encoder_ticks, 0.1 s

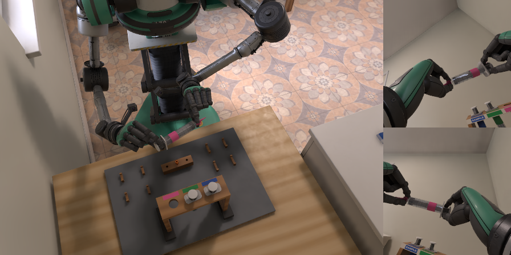R joints 34 14 -13 90 141 -31 -99, 633 -64 292, 64 77 -5, 11 -3 99, 3, tips 14 35 124, 16 61 125, 7 45 63, -10 43 56, -21 38 54. L joints 105 27 -122 113 -34 -104 120, 579 49 289, 99 3 -10, -9 -7 -99, 0, tips 16 -36 124, 17 -56 125, 7 -45 63, -10 -43 56, -22 -42 51. Torso joints 230. Base. Camera 1027 -22 1000, -52 6 -85, 17 98 -3
2430,2208,1896,3069,3649,1699,926,3,14,35,124,16,61,125,7,45,63,-10,43,56,-21,38,54,3246,2359,656,3332,1663,862,3413,0,16,-36,124,17,-56,125,7,-45,63,-10,-43,56,-22,-42,51,230,0,0,2048

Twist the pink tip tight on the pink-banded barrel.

2431,2208,1896,3069,3648,1700,926,0,20,69,107,23,27,107,6,45,64,-10,42,56,-20,38,54,3246,2359,656,3332,1663,863,3413,0,16,-36,124,17,-58,126,7,-45,62,-10,-42,56,-21,-41,52,230,0,0,2048
